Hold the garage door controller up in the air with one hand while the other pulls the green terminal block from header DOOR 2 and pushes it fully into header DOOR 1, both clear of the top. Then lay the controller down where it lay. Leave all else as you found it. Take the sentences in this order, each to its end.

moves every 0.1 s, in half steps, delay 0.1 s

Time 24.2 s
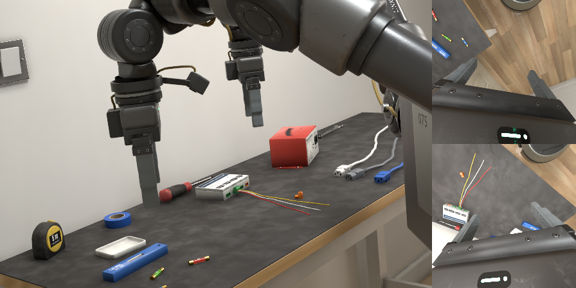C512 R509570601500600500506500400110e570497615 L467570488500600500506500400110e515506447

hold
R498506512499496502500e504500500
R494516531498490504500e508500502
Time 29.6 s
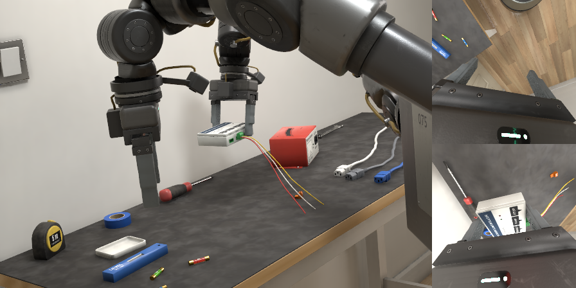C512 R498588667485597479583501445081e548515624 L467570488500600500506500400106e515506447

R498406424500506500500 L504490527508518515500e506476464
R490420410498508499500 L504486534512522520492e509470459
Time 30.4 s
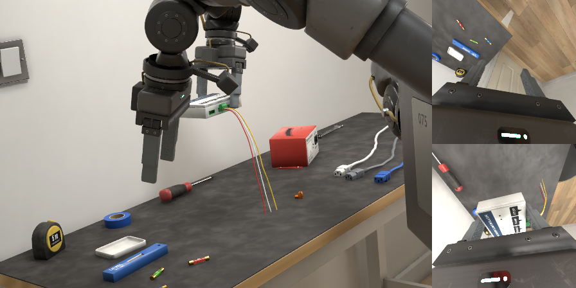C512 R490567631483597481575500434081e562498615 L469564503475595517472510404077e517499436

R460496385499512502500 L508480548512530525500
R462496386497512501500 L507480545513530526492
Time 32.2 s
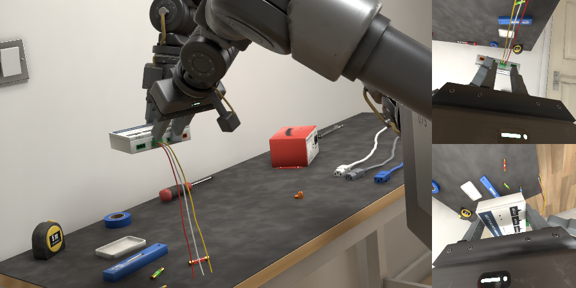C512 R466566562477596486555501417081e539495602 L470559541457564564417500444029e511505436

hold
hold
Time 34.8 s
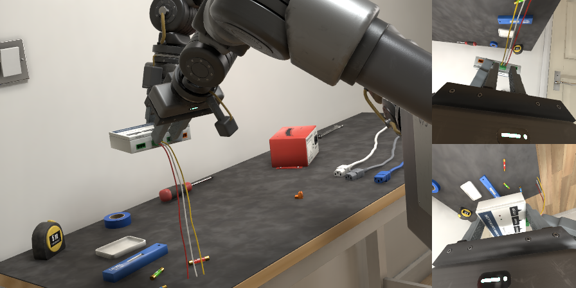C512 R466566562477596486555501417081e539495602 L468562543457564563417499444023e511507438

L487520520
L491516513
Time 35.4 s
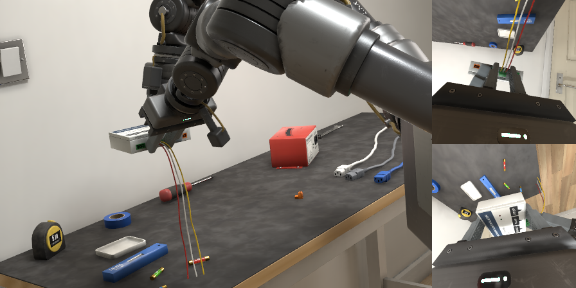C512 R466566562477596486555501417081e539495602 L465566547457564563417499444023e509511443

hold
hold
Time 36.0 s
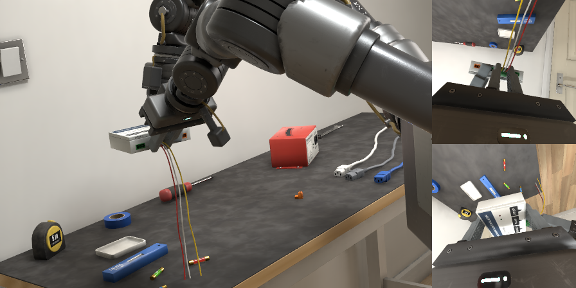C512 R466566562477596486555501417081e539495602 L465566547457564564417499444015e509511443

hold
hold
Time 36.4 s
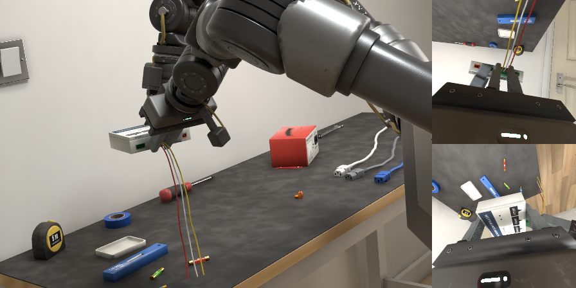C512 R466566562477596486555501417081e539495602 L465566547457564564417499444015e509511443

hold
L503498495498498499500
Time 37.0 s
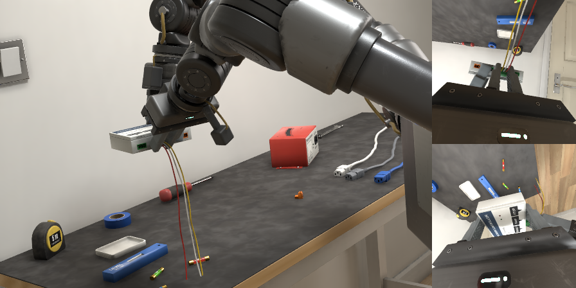C512 R466566561478596485557500418081e539495602 L466566546456565562418499442015e510510443

L512500482
L510500481502502501500
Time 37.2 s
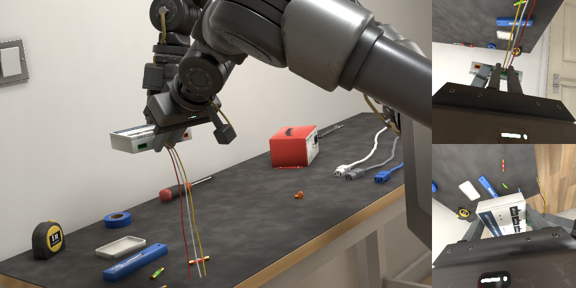C512 R466566562478596485556500417081e539495602 L467566545456566561419499442015e510510442

L506500485504504502500
L498500487504504502500
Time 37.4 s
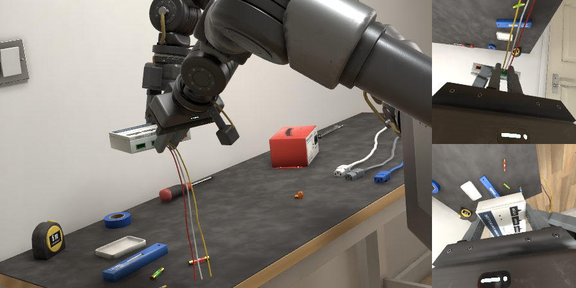C512 R466566562477596486555501417081e539495602 L468566543456565562418499443015e511509440

L491500491502504501500
L478500490
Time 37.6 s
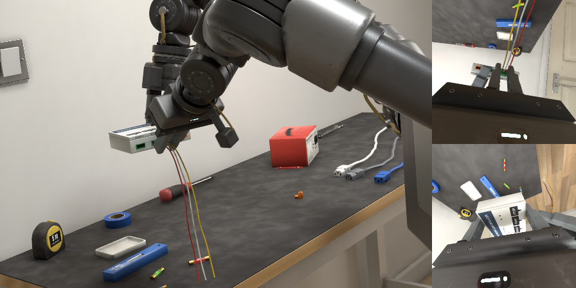C512 R466566562477596486555501417081e539495602 L468566542456564563417499444015e510509438

L470500488
L468500492
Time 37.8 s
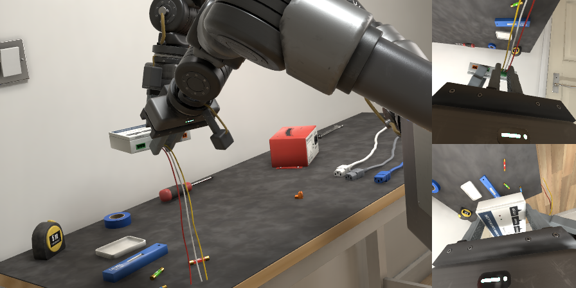C512 R466566562477596486555501417081e539495602 L465566541457564563417499444015e509510437

L475500496
L485498499
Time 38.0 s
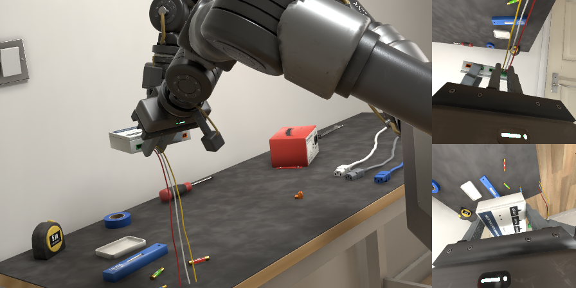C512 R466566562477596486555501417081e539495602 L462566540457564564417499444015e508511436

L491498500
hold
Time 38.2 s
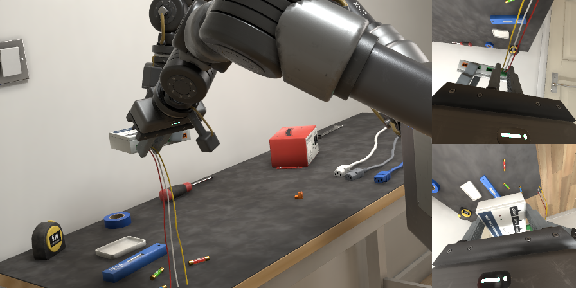C512 R466566562477596486555501417081e539495602 L461566540457564564417499444015e507511436

hold
hold
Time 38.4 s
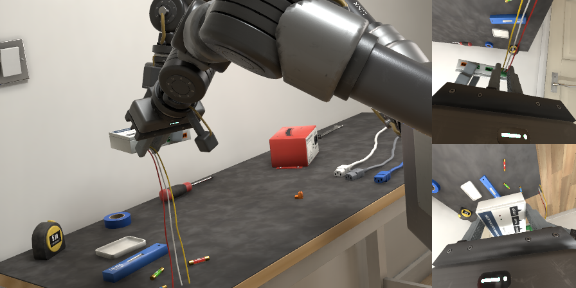C512 R466566562477596486555501417081e539495602 L461566540457564563417499444015e507512436

hold
hold
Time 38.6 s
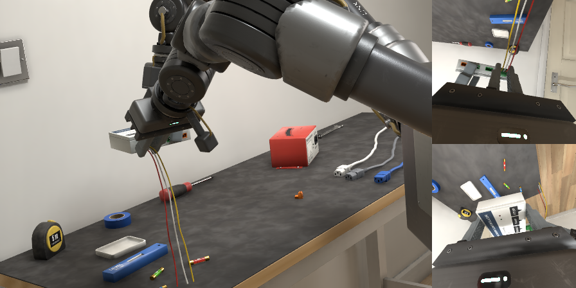C512 R466566562477596486555501417081e539495602 L460566540457564563417499444015e507512436

hold
hold
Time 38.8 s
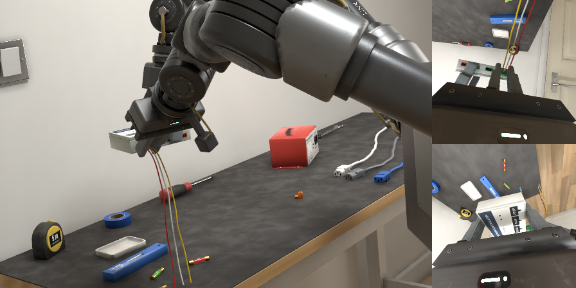C512 R466566562477596486555501417081e539495602 L461566540457564563417499444015e507512436

hold
L501500503
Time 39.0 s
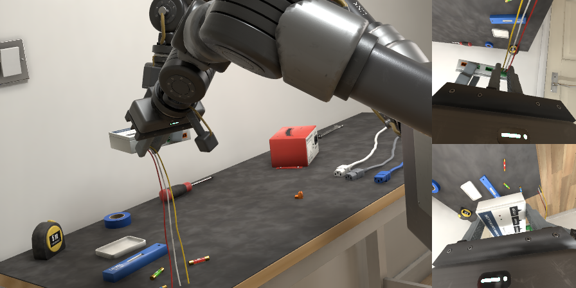C512 R466566562477596486555501417081e539495602 L461566540457564563417499444015e507512436

L500500504
L497500505
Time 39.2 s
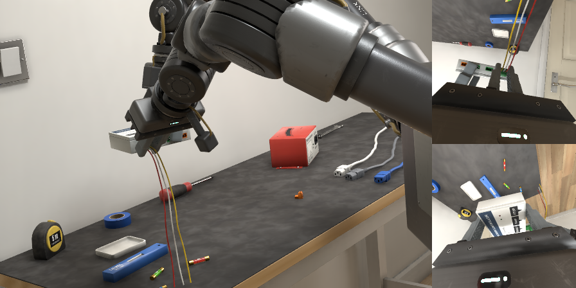C512 R466566562477596486555501417081e539495602 L461566540457564563417499444015e507512437

L494500506
L493500508502502501500
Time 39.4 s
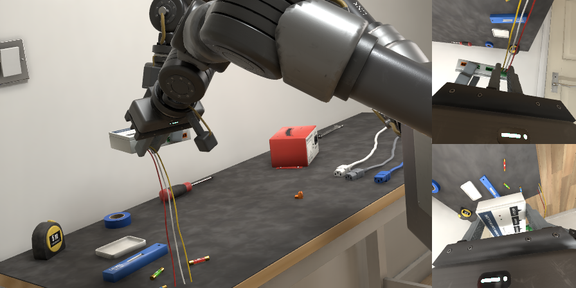C512 R466566562477596486555501417081e539495602 L460566541457564563417499444015e507512437

L493500508
L494498506502502501500
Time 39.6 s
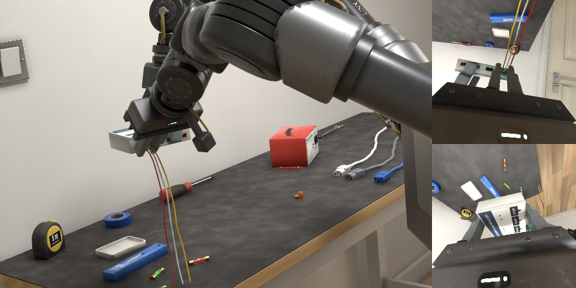C512 R466566562477596486555501416081e539495602 L460566542457564564416499445015e507512438

L496498503
hold
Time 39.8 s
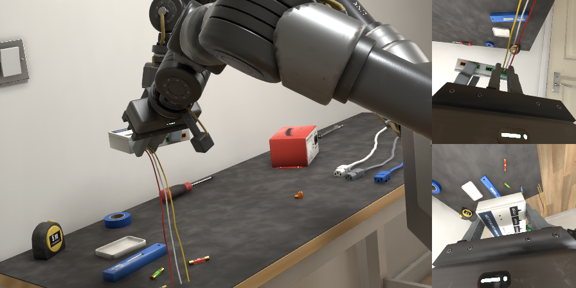C512 R466566562477596486554501416081e539495602 L459566542458564564416499445015e507513438

hold
L495500509502504501500
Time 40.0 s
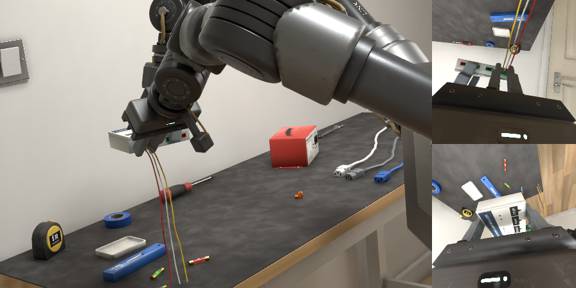C512 R466566562477596486554501416081e539495602 L459566542458564564416499446015e507513438

L493500517504506500500
L490500522506508501500e495512509
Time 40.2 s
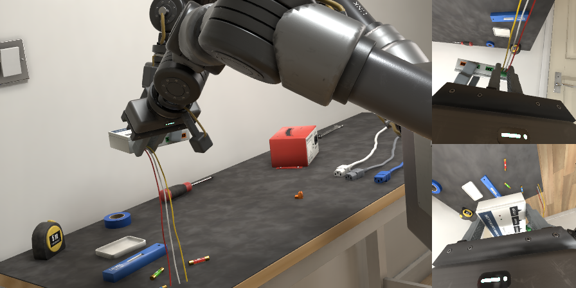C512 R466566563477596487553501415081e539495602 L459566543459564565415499447015e507513438

L489500524506508501500
L493498521505506503500
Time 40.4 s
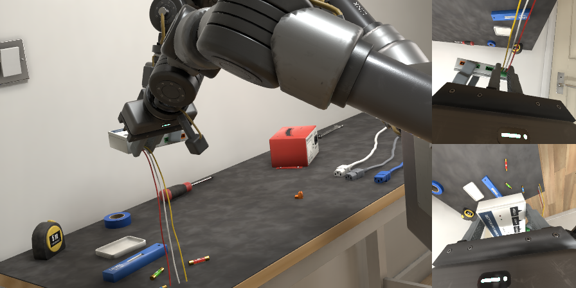C512 R466566563476596488552502415081e539495602 L458566544460563567414500448015e506514438

L494498519505504503500
L496498516
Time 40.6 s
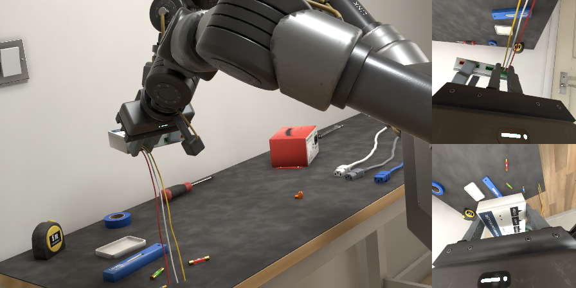C512 R465566564476596488552502414081e539495602 L457566545461562568414500450015e506515439

hold
L504498505500498500500
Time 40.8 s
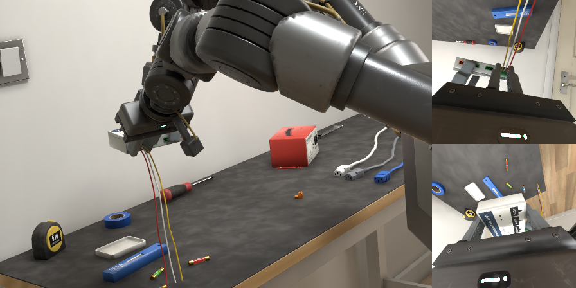C512 R465566564476596488551502414081e539495601 L457566545461562568413500450015e506515439

L509496496498492499500
L514496487496488498500
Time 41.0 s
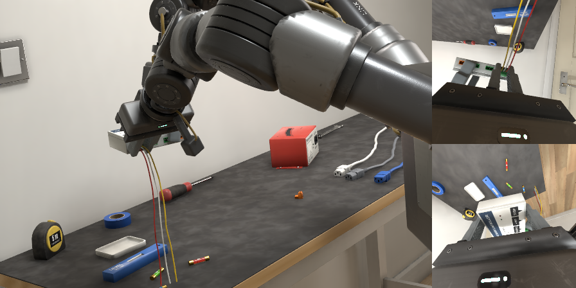C512 R465566563477596488552502415081e539495601 L457566545460562567414500449015e506515439

L515496485496488500500
L512498486496490498500
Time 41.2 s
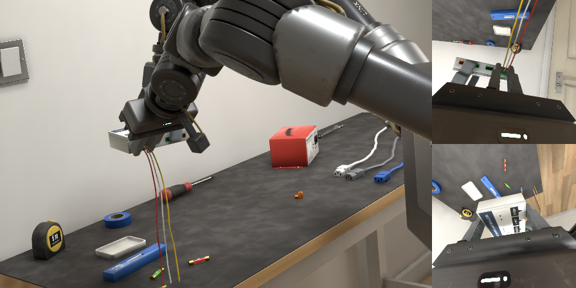C512 R466566562477596486555501417081e539495602 L458566543458563565416500445015e507514439

L510500490496494498500
L505500496498500499500
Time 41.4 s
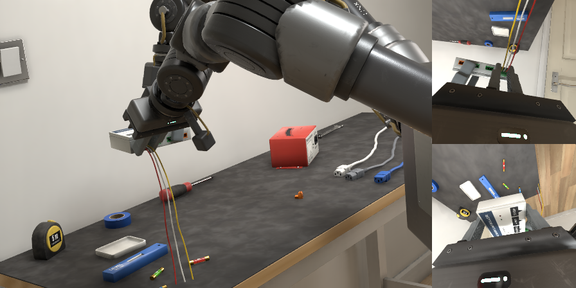C512 R466566561478596485557500418081e539495602 L459566543456564563418499443014e508512439

L499500502500504500500
hold
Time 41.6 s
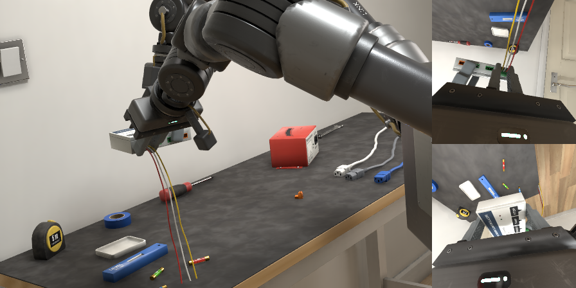C512 R466566562478596485557500418081e539495602 L459566543456564563418499443014e508512440

hold
hold
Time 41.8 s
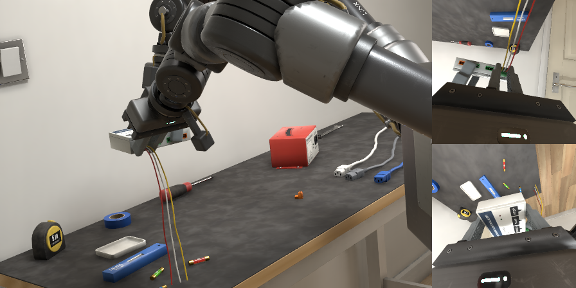C512 R466566562478596485556500417081e539495602 L459566543457564563417499444014e507513439

hold
hold
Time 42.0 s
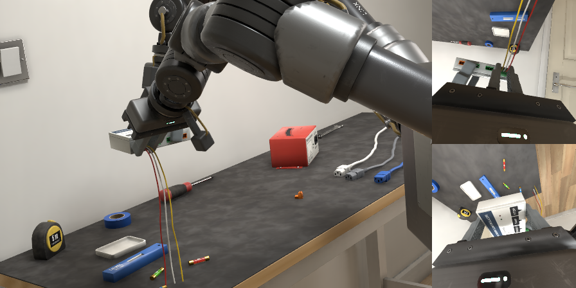C512 R466566562478596485556500417081e539495602 L459566543457564563417499444014e507513439

hold
hold
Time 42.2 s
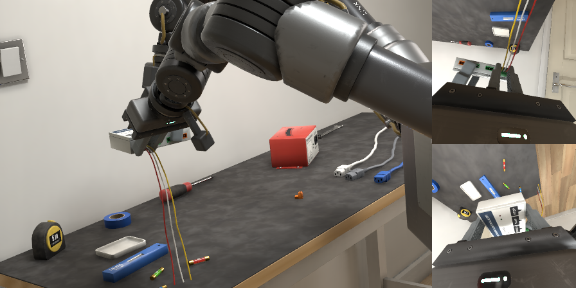C512 R466566562478596485556500417081e539495602 L459566543457564563417499444014e507513439

hold
hold
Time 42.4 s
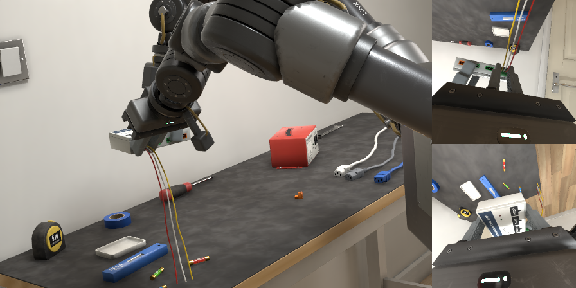C512 R466566562478596485556500417081e539495602 L459566543457564563417499444014e507513439

hold
hold
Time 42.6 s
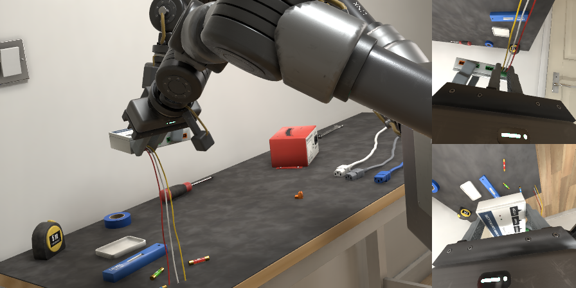C512 R466566562478596485556500417081e539495602 L459566543457564563417499444014e507513439

hold
hold
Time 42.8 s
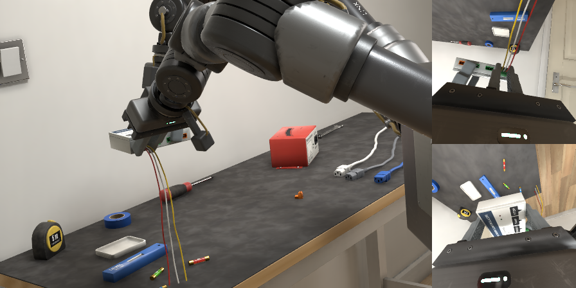C512 R466566562478596485556500417081e539495602 L459566543457564563417499444014e507513439

hold
hold
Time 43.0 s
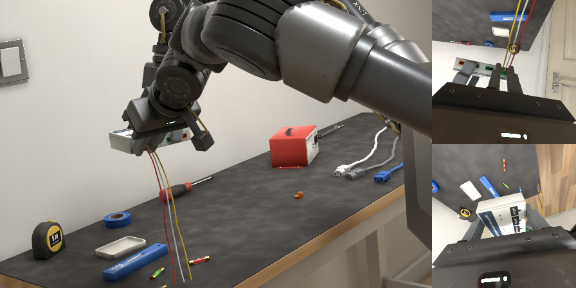C512 R466566562478596485556500417081e539495602 L459566543457564563417499444014e507513439

hold
hold
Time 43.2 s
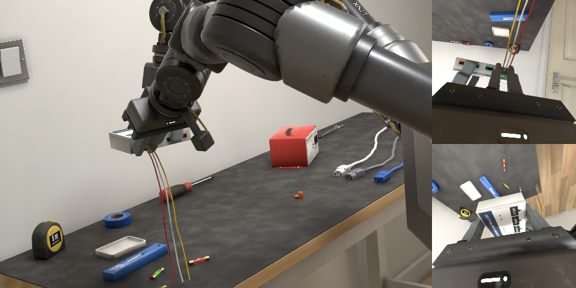C512 R466566562478596485556500417081e539495602 L459566543457564563417499444014e507513439

hold
hold
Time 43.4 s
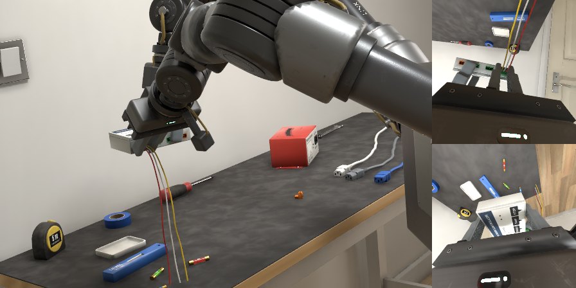C512 R466566562478596485556500417081e539495602 L459566543457564563417499444014e507513439

hold
hold
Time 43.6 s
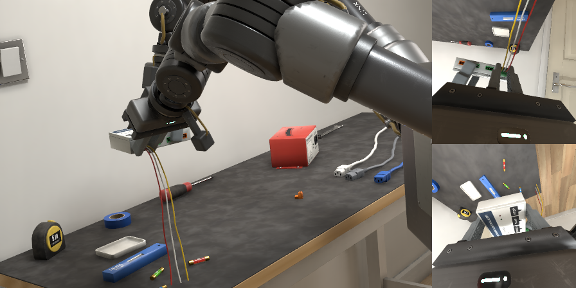C512 R466566562478596485556500417081e539495602 L459566543457564563417499444014e507513439

hold
L501498498500500500513
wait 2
